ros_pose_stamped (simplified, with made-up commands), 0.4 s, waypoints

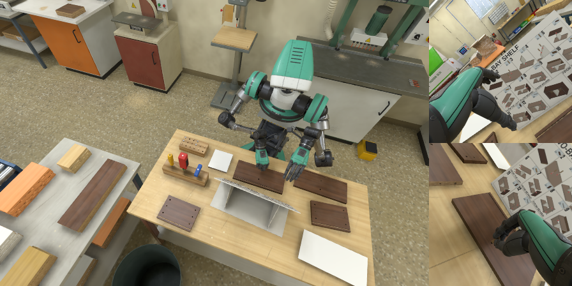R 473 83 56, 2 5 -100, 74 67 5, 0, tips 15 39 124, 24 52 125, 6 54 125, -10 41 62, -21 40 56. L 555 219 260, 34 0 -94, -94 0 -34, 96, tips 15 12 123, 21 -106 124, 4 -106 125, -13 -107 122, -28 -104 102. Base. Camera 1233 171 1209, -52 -30 -80, -53 85 3
right_pose: {position: {x: 0.4727, y: 0.0828, z: 0.0564}, orientation: {x: -0.404, y: -0.914, z: -0.026, w: 0.002}}
right_gripper: {position: 0.0000}
right_thumb: {thumb_x: 0.0147, thumb_y: 0.0394, thumb_z: 0.1238}
right_index: {index_x: 0.0240, index_y: 0.0523, index_z: 0.1254}
right_middle: {middle_x: 0.0063, middle_y: 0.0538, middle_z: 0.1249}
right_ring: {ring_x: -0.0095, ring_y: 0.0409, ring_z: 0.0623}
right_little: {little_x: -0.0209, little_y: 0.0401, little_z: 0.0561}
left_pose: {position: {x: 0.5553, y: 0.2188, z: 0.2605}, orientation: {x: -0.696, y: 0.696, z: -0.125, w: 0.123}}
left_gripper: {position: 0.0960}
left_thumb: {thumb_x: 0.0151, thumb_y: 0.0120, thumb_z: 0.1231}
left_index: {index_x: 0.0211, index_y: -0.1057, index_z: 0.1242}
left_middle: {middle_x: 0.0040, middle_y: -0.1062, middle_z: 0.1253}
left_ring: {ring_x: -0.0125, ring_y: -0.1069, ring_z: 0.1215}
left_little: {little_x: -0.0281, little_y: -0.1044, little_z: 0.1022}
base: {forward: 0.0000, left: 0.0000, turn_left: 0.000}

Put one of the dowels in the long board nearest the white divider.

right_pose: {position: {x: 0.4732, y: 0.0809, z: 0.0454}, orientation: {x: -0.404, y: -0.914, z: -0.036, w: 0.004}}
right_thumb: {thumb_x: 0.0149, thumb_y: 0.0423, thumb_z: 0.1231}
right_index: {index_x: 0.0233, index_y: 0.0500, index_z: 0.1246}
right_middle: {middle_x: 0.0062, middle_y: 0.0529, middle_z: 0.1243}
right_ring: {ring_x: -0.0096, ring_y: 0.0411, ring_z: 0.0622}
right_little: {little_x: -0.0205, little_y: 0.0396, little_z: 0.0561}
left_pose: {position: {x: 0.5553, y: 0.2187, z: 0.2606}, orientation: {x: -0.697, y: 0.696, z: -0.125, w: 0.123}}
base: {forward: -0.0001, left: 0.0001, turn_left: 0.000}
